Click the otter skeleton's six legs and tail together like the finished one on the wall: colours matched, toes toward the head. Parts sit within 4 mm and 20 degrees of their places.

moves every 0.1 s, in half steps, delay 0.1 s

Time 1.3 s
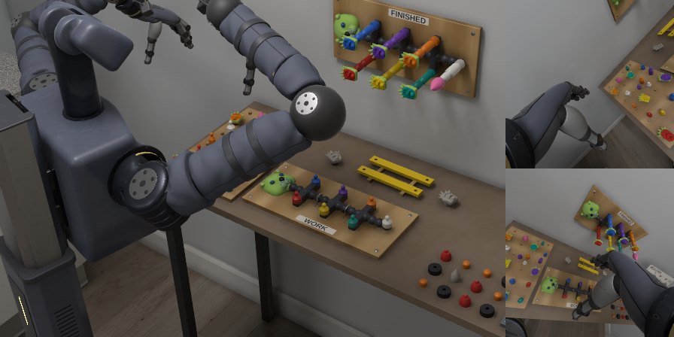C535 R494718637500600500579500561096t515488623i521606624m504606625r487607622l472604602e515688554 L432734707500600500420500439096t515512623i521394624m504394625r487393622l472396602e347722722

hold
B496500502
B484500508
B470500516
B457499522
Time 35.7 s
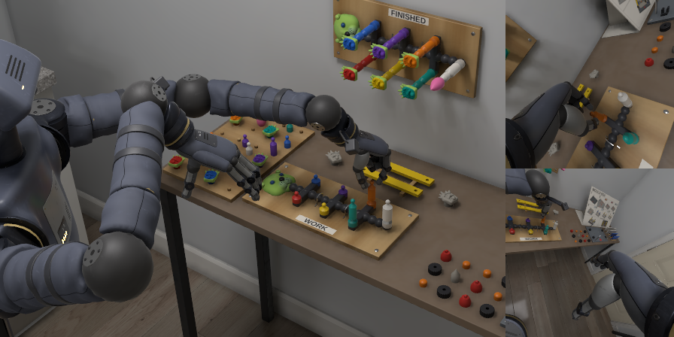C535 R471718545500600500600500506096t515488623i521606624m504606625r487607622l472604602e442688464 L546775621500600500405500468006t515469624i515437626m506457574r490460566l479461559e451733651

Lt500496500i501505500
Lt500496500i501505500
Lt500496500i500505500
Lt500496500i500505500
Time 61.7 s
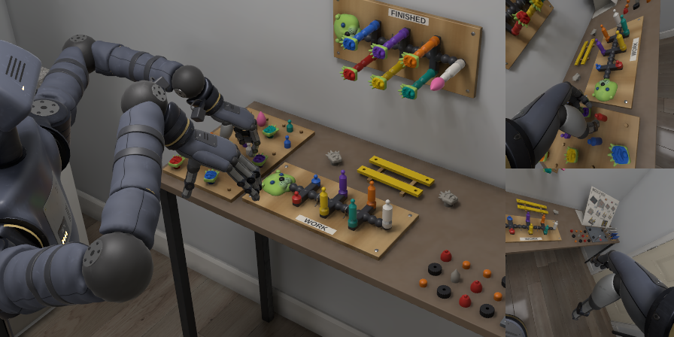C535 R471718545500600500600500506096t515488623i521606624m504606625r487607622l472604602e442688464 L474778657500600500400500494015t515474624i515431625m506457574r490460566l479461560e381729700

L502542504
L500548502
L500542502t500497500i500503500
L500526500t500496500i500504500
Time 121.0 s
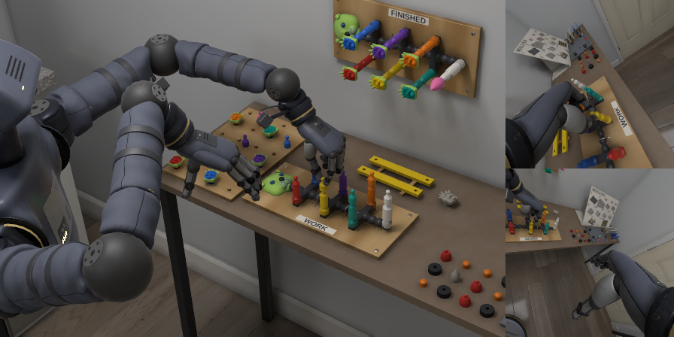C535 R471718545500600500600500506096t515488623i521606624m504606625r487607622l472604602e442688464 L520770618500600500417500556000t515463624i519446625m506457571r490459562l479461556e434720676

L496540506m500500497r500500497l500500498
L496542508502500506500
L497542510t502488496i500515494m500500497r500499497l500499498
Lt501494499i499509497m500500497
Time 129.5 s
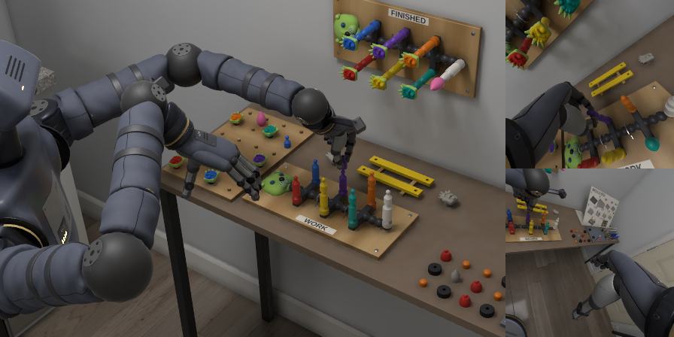C535 R471718545500600500600500506096t515488623i521606624m504606625r487607622l472604602e442688464 L532769633501600501444502417004t515468624i516441625m507455563r490458556l478458551e448716655

L498504500t502486495i502513495r500499500
L498510502t502485495i502514495
L498514502i502515495
L500516500t501489497i502511496
L500512500t500496499i501504499
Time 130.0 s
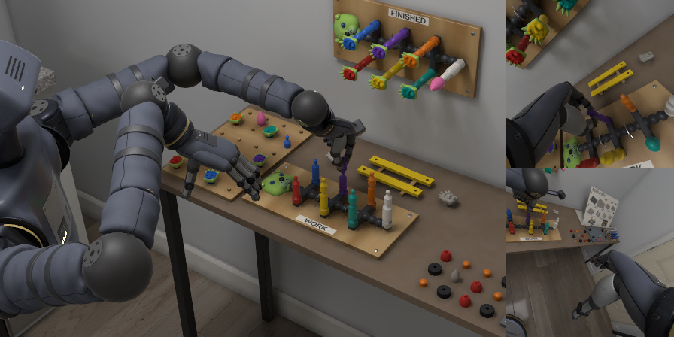C535 R471718545500600500600500506096t515488623i521606624m504606625r487607622l472604602e442688464 L531770633501600501443502418004t516467623i516441625m507455562r490457556l478458551e448717656

Lt500501500i500499500
Lt500502500i500498500
Lt500502500i500498500
L500490500498498500500
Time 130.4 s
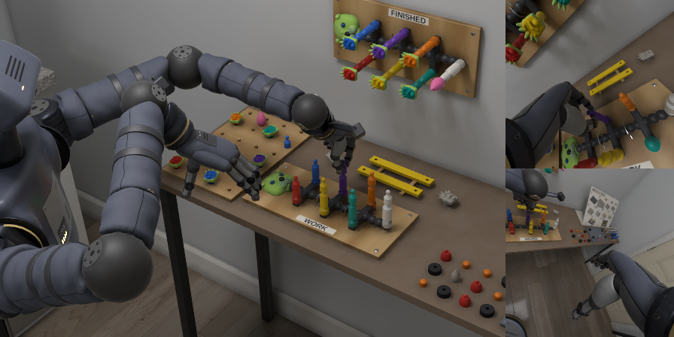C535 R471718545500600500600500506096t515488623i521606624m504606625r487607622l472604602e442688464 L531772633501600501444502417007t516469624i516439625m507455562r490457556l478458551e448718656

L498478500496500502500t500497500i500503500m499502512r500503510l501503508
L498482500498500502500
Li500504500
L500500498t499497500i500504500m500499503
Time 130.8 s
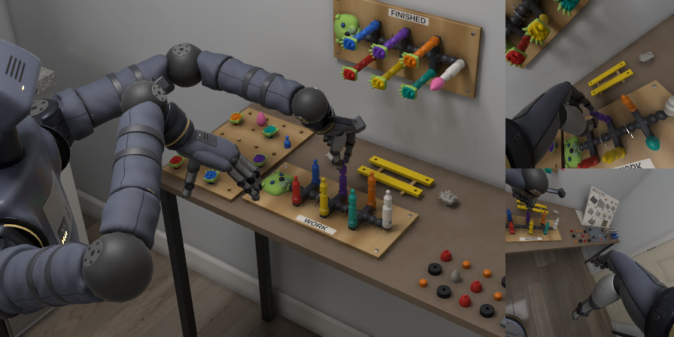C535 R471718545500600500600500506096t515488623i521606624m504606625r487607622l472604602e442688464 L531769633500600500444500417003t516467624i516441625m506457573r490460565l479461558e448717656

Li500504500
Lt499497500i500504500
Lt500497500i500505500
Lt501499500i501503499
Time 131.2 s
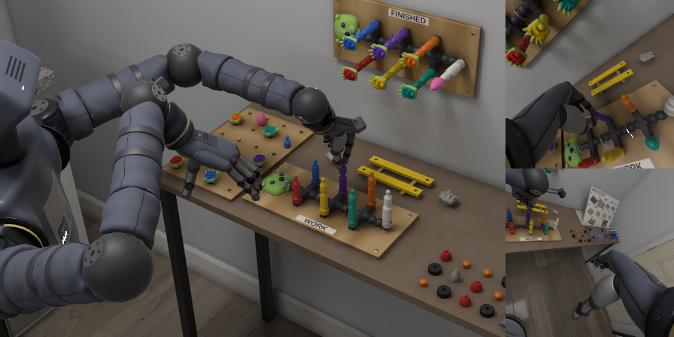C535 R471718545500600500600500506096t515488623i521606624m504606625r487607622l472604602e442688464 L531769633500600500444500417000t515466624i516444626m506456574r490460566l479461559e448717656

Lt501493497i501509496m500500498r500500498l500500499
Lt502486495i503514493m500500497r500500497l501500497
L500502500t502484494i503515493m500500497
L500514502500500502500m500500497r500500497
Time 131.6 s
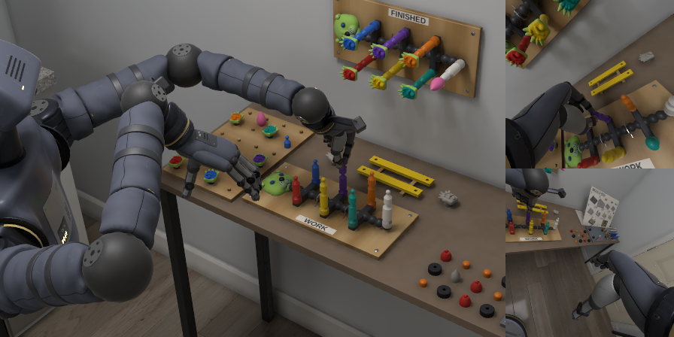C535 R471718545500600500600500506096t515488623i521606624m504606625r487607622l472604602e442688464 L531769633500600500444500417000t515464623i517446625m506456572r490460564l479461557e448717656

L500526502m500500497r500500497l501500498e504504496
L500534500498500504500m500500497l500500498
L500542502m500500497r500500497l500500498
L500542500m500500497r500499497l500500498
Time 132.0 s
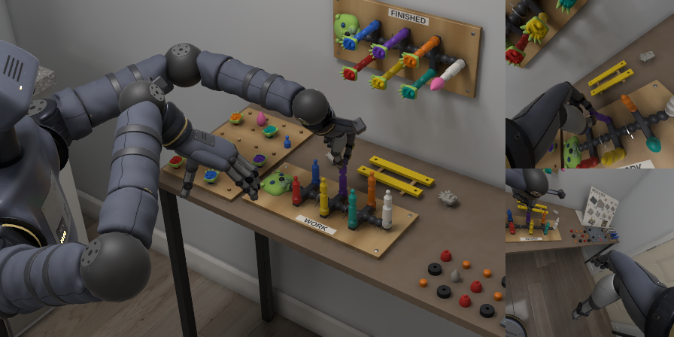C535 R470718545500600500600500506096t515488623i521606624m504606625r487607622l472604602e442688464 L531770633500600500444500417000t515463623i517447624m506456569r490460561l479461555e448717655

L500540500500502506500t502491498i501510497m500500497l500499498
Lt501497500i500505499
hold
L498538500m500500502r500499501l500500501
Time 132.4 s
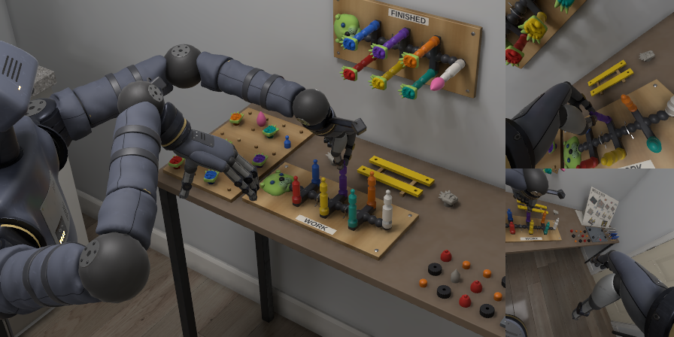C535 R470718544500600500600500506096t515488623i521606624m504606625r487607622l472604602e442688464 L531770634500600500444500417000t514464623i517447624m506456565r490459558l478460553e449717655

L498524498500500502500
L498508496500500500500t501496499i500503499
L498506496t500499500i500501500m500500499r500501500
L498504498t500501500i500500499m500500498r500501499l500500499
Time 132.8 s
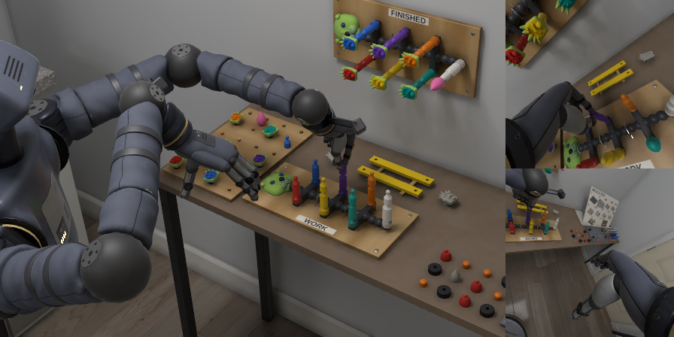C535 R471718545500600500600500506096t515488623i521606624m504606625r487607622l472604602e442688464 L531770633500600500444500417000t514464624i517447625m506456567r490459559l478460554e448717656

Lt500502500i500498500
L500504498t500504500i500497500
L500502498t500505500i499496500
L498498500t501508500i499487500m500500502r500500503l500500502
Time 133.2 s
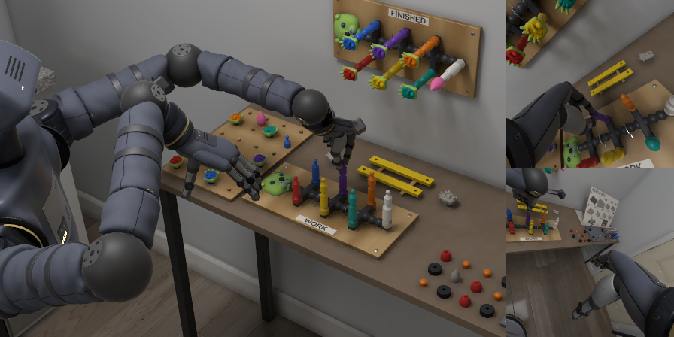C535 R471718545500600500600500506096t515488623i521606624m504606625r487607622l472604602e442688464 L531770633500600500444500417002t514467624i516444625m506456565r490460558l478460553e448717655

L498488500i499485500r500500504l500500503
L496478502i499489501m500502505r500501504l501501503
L481476513t501502501i500497501r500500502l501500502
L459480524m500500506r500500502l500500502
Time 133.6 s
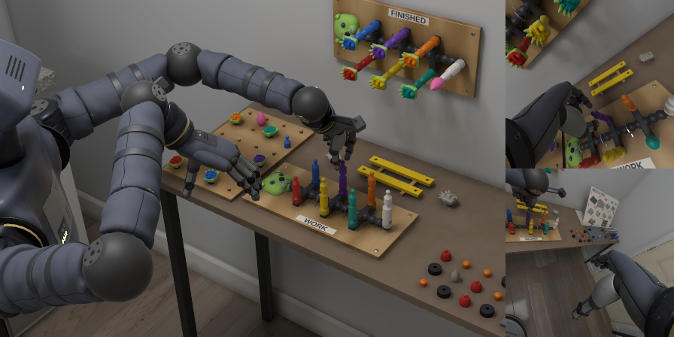C535 R471718545500600500600500506096t515488623i521606624m504606625r487607622l472604602e442688464 L530767633500600500444500417015t515474624i515430625m506457569r490460562l478460556e447715658

L440484537i500502500r500500502l500500502
L426490544r500500502e446488571
L417494549r500500502l500500502e438490574
L415498551e432496572
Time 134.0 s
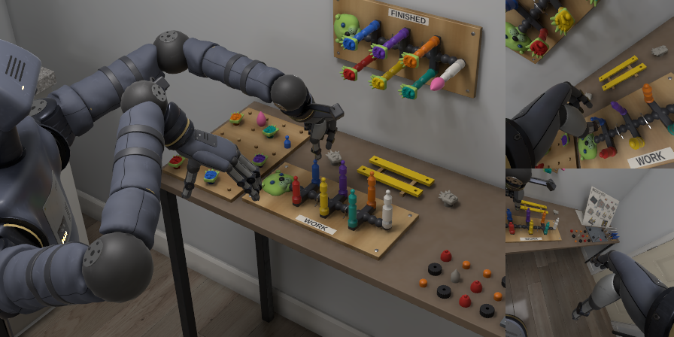C535 R471718545500600500600500506096t515488623i521606624m504606625r487607622l472604602e442688464 L519764640500600500444500417016t515475625i515431626m506457574r490460564l478460558e439713668

L415498551l501500501
L413500551l501501501
L415500553
L415500553
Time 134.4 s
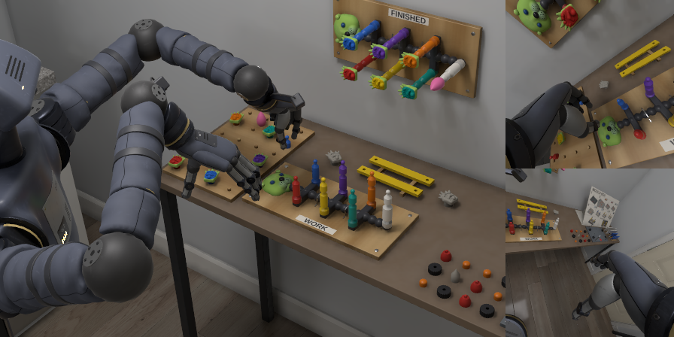C535 R471718545500600500600500506096t515488623i521606624m504606625r487607622l472604602e442688464 L497764653500600500444500417016t515475625i515431625m506457574r490460566l479461559e419715687

L415498551
L415498551
L413500551
L413504551
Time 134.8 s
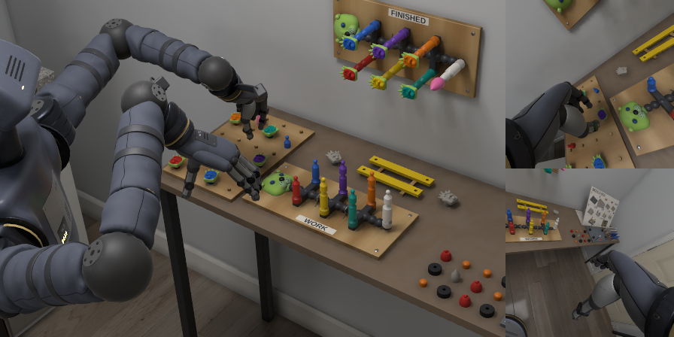C535 R471718545500600500600500506096t515488623i521606624m504606625r487607622l472604602e442688464 L478764664500600500444500417016t515475625i515431625m506457574r490460566l479461560e399720696

L415506551
L417510551
L417520549
L420532547
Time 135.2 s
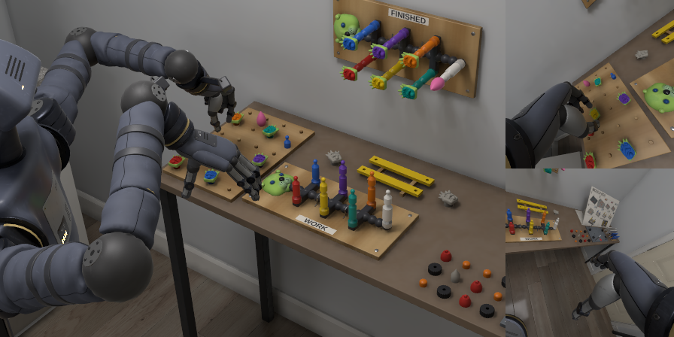C535 R471718545500600500600500506096t515488623i521606624m504606625r487607622l472604602e442688464 L462765674500600500444500417016t515475625i515431625m506457574r490460566l479461560e381725700

L436542538502498500500e411536491
L455550527e437532489
L475548513e462518492
L490540507
